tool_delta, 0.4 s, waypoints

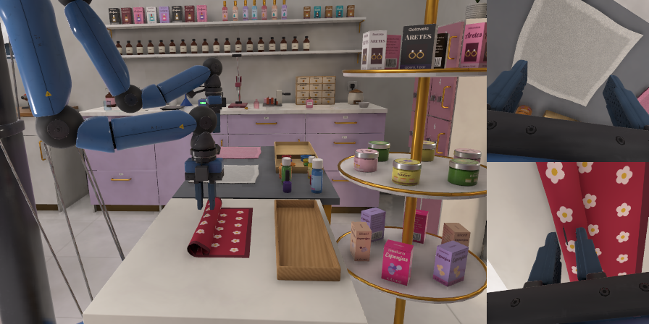R -106 344 891, 0 100 0, 100 0 -7, 22. L -115 212 1360, 0 100 0, -20 0 98, 94. Base. Camera 407, 0 25 97, 100 2 0

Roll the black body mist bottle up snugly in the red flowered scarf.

R501488514500500500501 L501500500500500500500 B500500500
